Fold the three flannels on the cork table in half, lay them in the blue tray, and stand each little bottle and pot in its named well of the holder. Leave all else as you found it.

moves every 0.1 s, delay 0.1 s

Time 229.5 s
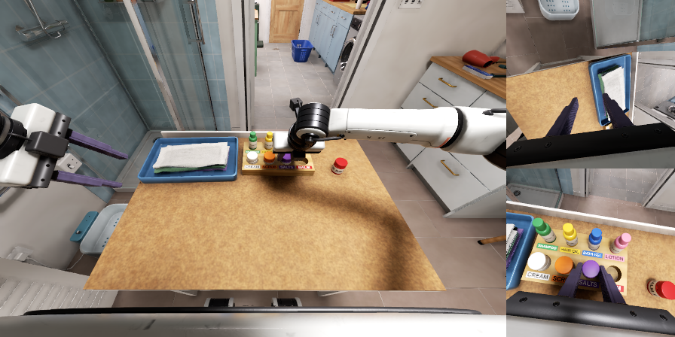C550 R530607353500588548600500500040e598535292 L419579315521589540500459591060e362532227 E500550

hold
hold
hold
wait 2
R499496499
R499491498
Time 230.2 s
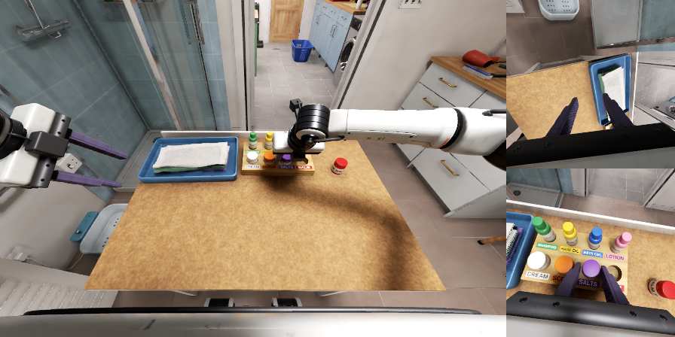C550 R530608353500588547600500500048e598535292 L419578315521589540500460591060e362532227 E500550

R502483494499500500500
R506478491
R512481490e512486492
R518489490500499499507e517491489
R527495493e523497484
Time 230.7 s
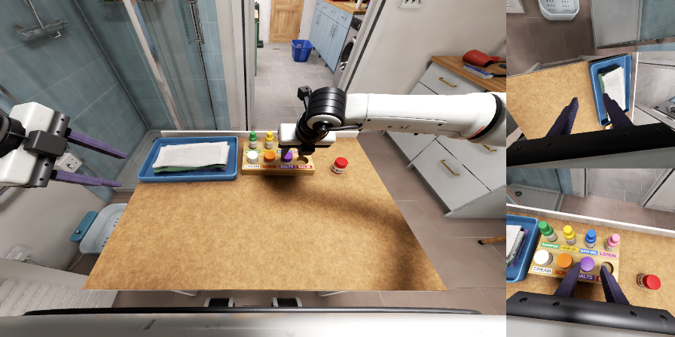C550 R533598349500588547600500501048e602529290 L419578315522589540500460591060e362531227 E500550

R535498497500500500513 L500500500
R540500498
R540500499
R538501498
R536500498
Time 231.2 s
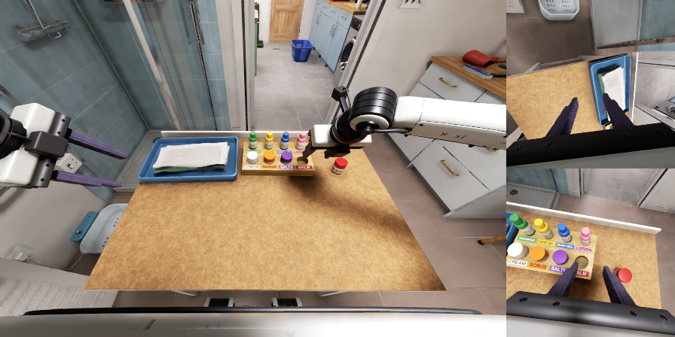C550 R553597347499588547600500501061e617530278 L419578315522589540500459591060e362532227 E500550

R536501497
R535502497
R531502497e514499478
R527501498e511497481
R519501499
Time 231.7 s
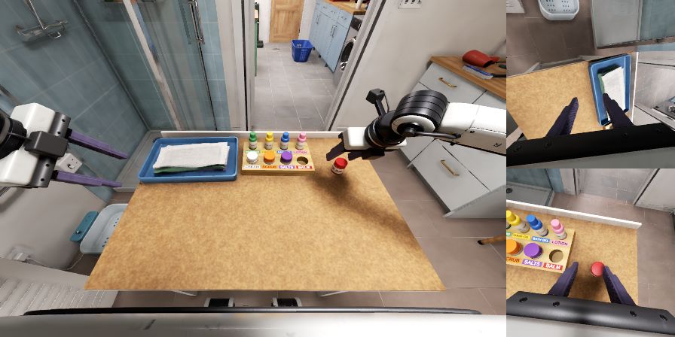C550 R572598345499588547600500501061e627531264 L419578315522589540500459591060e362531227 E500550

R511501499
R505500500
hold
R500500500
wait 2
R500503501
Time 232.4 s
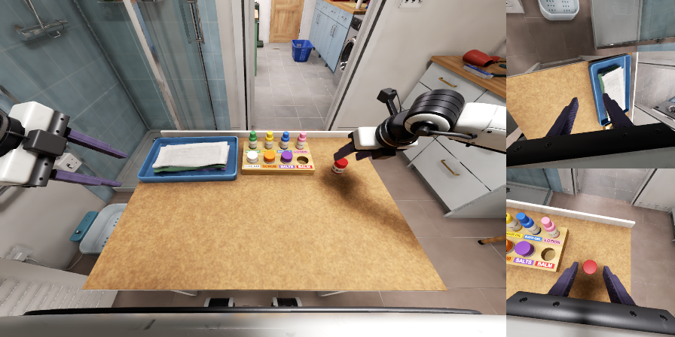C550 R576598345500588547600500501061e629530260 L419578315521589540500459591060e362532228 E500550

R499506502499501500497
R499511503
R499516504
R499518504
R499517503501500501497
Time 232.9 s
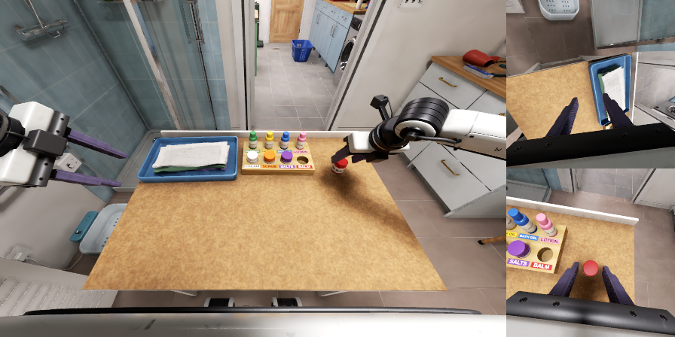C550 R576603347500589546600500500058e628532262 L419578315521589540500460591060e362532228 E500550

R500512502
R501507501500500500497
R500503500
hold
hold
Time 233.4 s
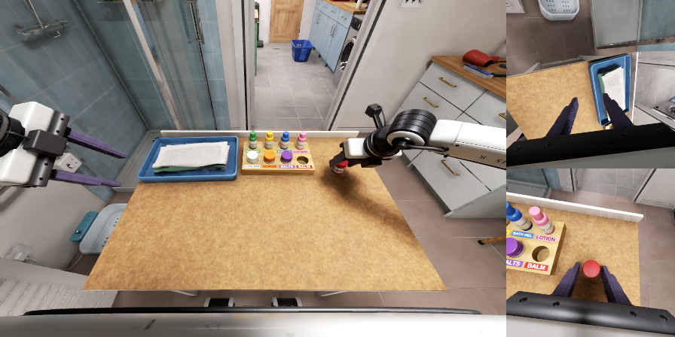C550 R576608347500589547600500500052e628534263 L419578315521589540500460591060e362532228 E500550

hold
R500500500500500500497
R500500500500500500496
hold
R500500500500500500497
hold
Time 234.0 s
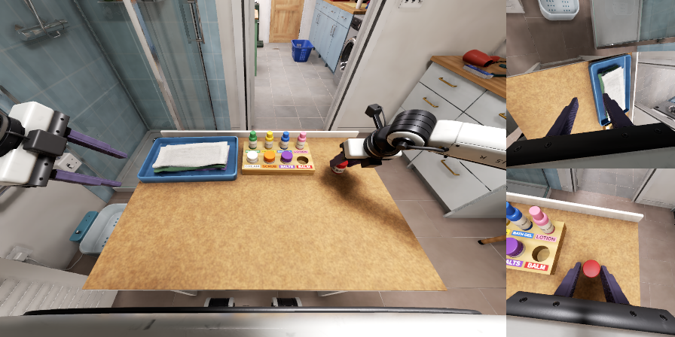C550 R576608347500589547600500500048e628534263 L419578315521589540500460591060e362532228 E500550

R500500500500500500497
hold
R500500500500500500497
hold
R500500500500500500497
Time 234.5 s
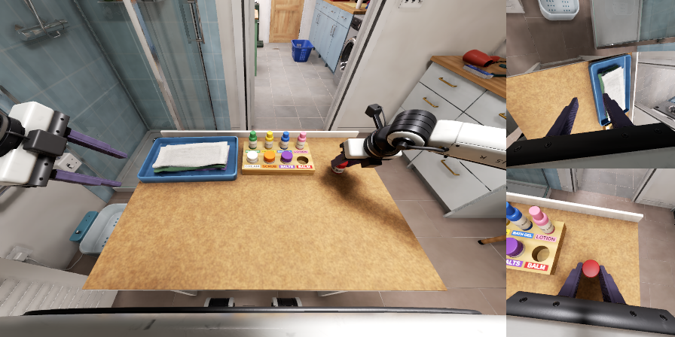C550 R576608347500589547600500500039e628534263 L419578315521589540500460591060e362532228 E500550

hold
hold
R500500500500500500496
R500500500500500500509
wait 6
R500497500
R500492500
R500486500501499500500
R499481500
R495479501
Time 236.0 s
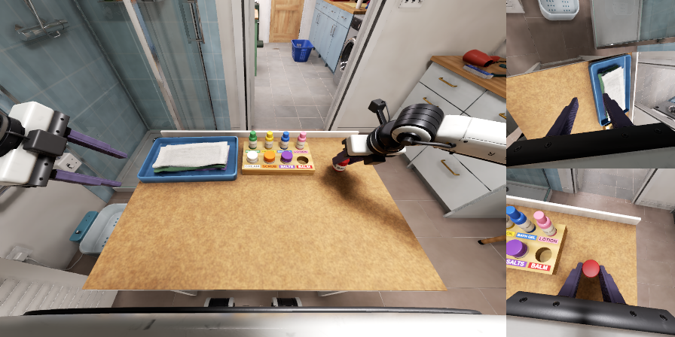C550 R576604347499588547600500501039e628533262 L419578315521589540500460591060e362532228 E500550

R490479502
R483483504
R477490504
R475494505e486493520
R474497506
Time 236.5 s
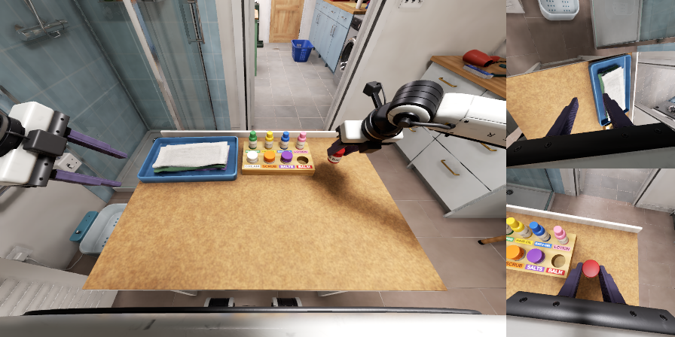C550 R567595349499588547600500501039e625530267 L419578315521589540500460591060e362532228 E500550

R473499506
R473500505
R473499504
R474499504
R477502503
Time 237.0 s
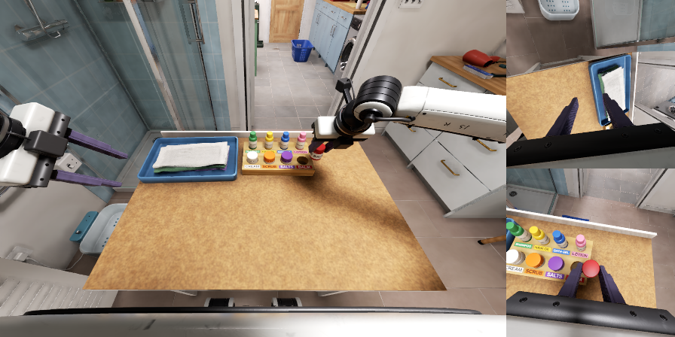C550 R552595352499588547600500501039e617529278 L419578315521589540500460591060e362532227 E500550

R481504501
R487504501
R492503501
R497502500
hold
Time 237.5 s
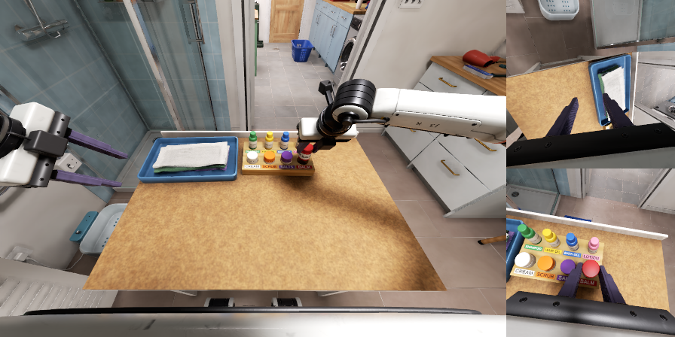C550 R544597352499588547600500501039e610530284 L419578315521589540500460591060e362532227 E500550

hold
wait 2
R499501500
R499503500
R500504499
R500504499
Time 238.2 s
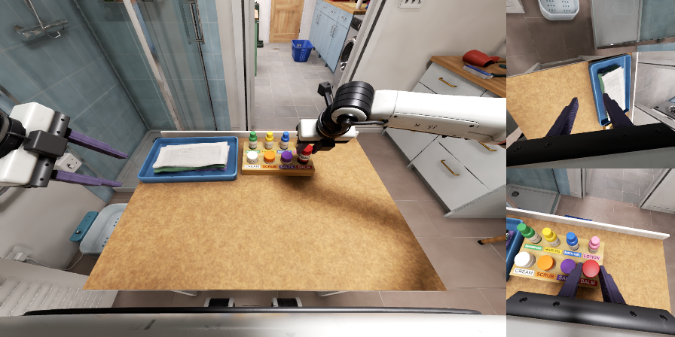C550 R544598352499588547600500501039e610530284 L419578315521589540500460591060e362532227 E500550

R500504500499500500500
R499505500
R499505500
R500504500
R500504500
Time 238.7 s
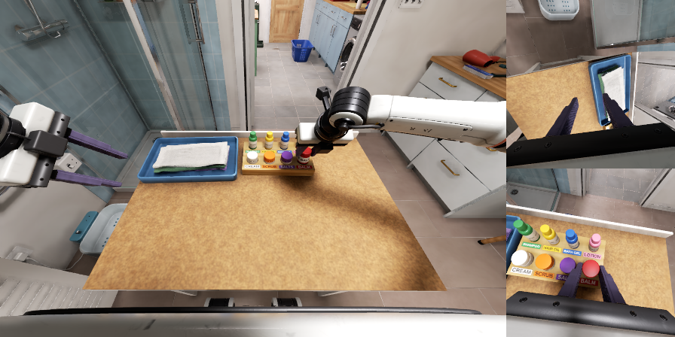C550 R544600352499589546600500501039e610531285 L419578315521589540500460591060e362532227 E500550

R500505500
R500505500
R500504500
R500504500
R500505500e500498500
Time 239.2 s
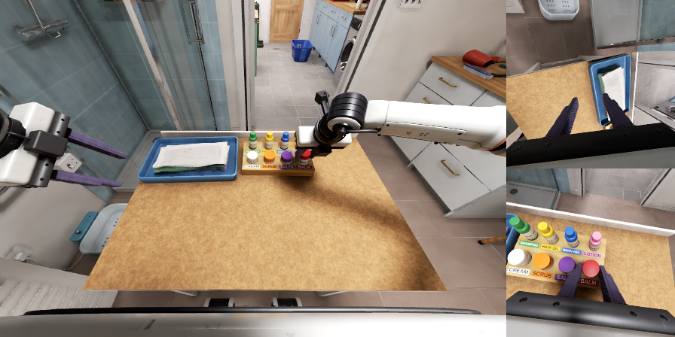C550 R544603352499589546600500501039e610533285 L419578315521589540500460591060e362532227 E500550

R500505500
R500504500
R500504500
R500504500
R500505500
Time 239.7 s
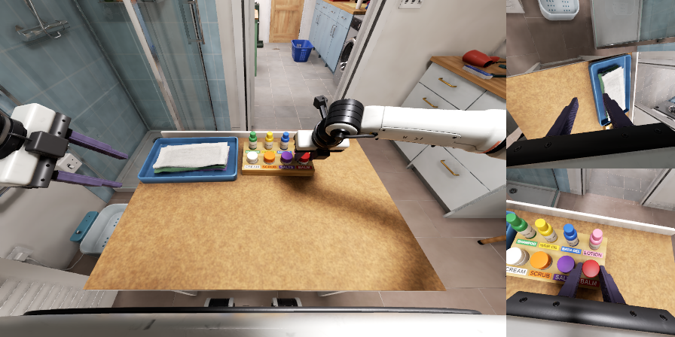C550 R544606352499589546600500501039e609533285 L419579315521589540500460591060e362532227 E500550

R500505500
R500504500
hold
hold
R500500500500500500500
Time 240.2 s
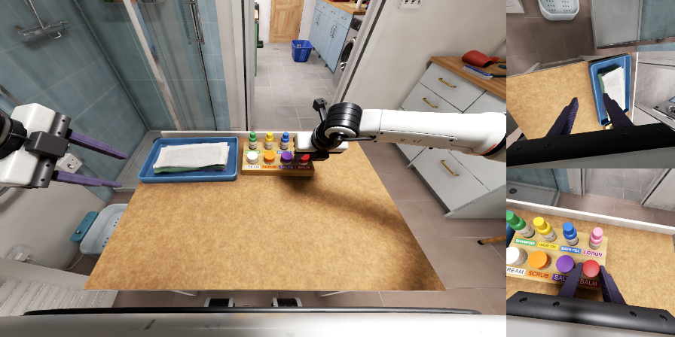C550 R544607352499588547600500501039e609534285 L419578315521589540500459591060e362532228 E500550

hold
hold
hold
R500500500500500500510
R500500500500500500508
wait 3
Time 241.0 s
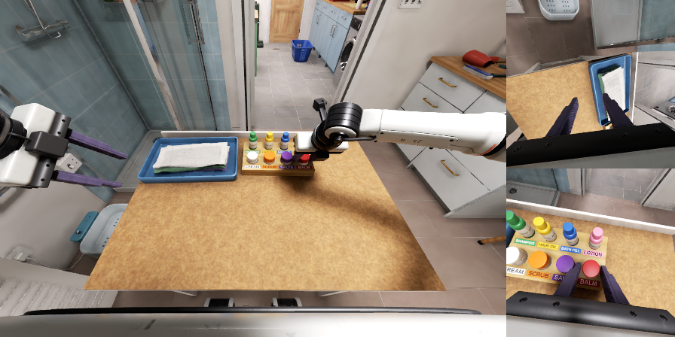C550 R544607352499588547600500501047e609534285 L419578315521589540500460591060e362532227 E500550

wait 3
R500498499
R500494497
R501486495
R502478492500500499509
R503473487
R505472482500500500516
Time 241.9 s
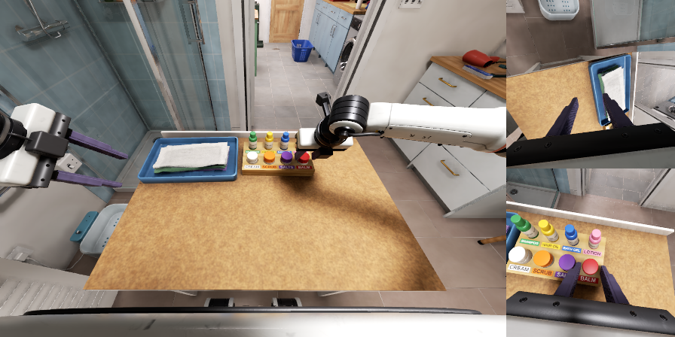C550 R545601350500588547600500501047e611531284 L419579315521589540500460591060e362532227 E500550

R506473479
R508476478500500500525
R509479477
R510481476499500500510e513489484
R512482475
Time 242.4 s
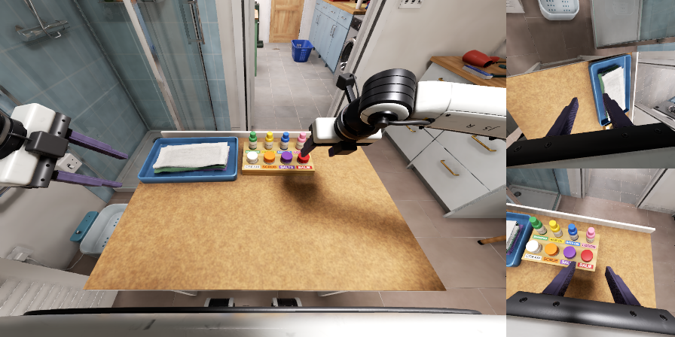C550 R548587338499588548600500501072e618526276 L419579315522589540500460591060e362532227 E500550

R513483474499501500509
R515485472
R516487471500500499509
R515490473
R514493477
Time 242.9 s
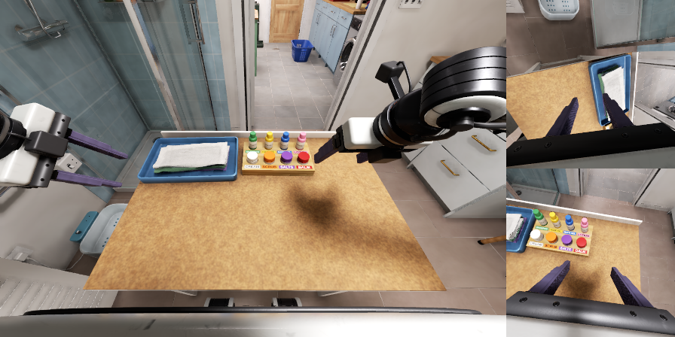C550 R556578323500588547600500501100e626523264 L419578315522589540500460591060e362532227 E500550

R510495484
R507497490499500500500
R503499495
hold
hold
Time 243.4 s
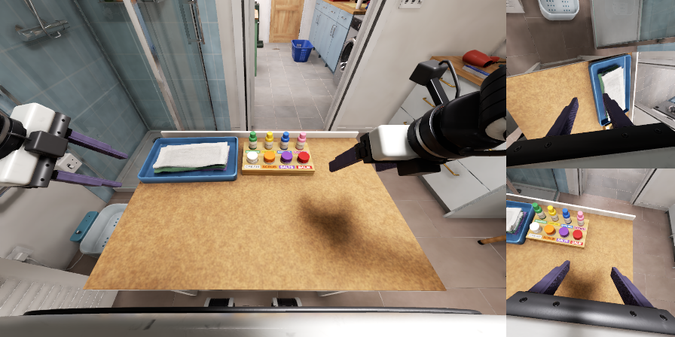C550 R561575315500588547600500501100e631524256 L419578315522589540500460591060e362532227 E500550

hold
hold
hold
hold
hold
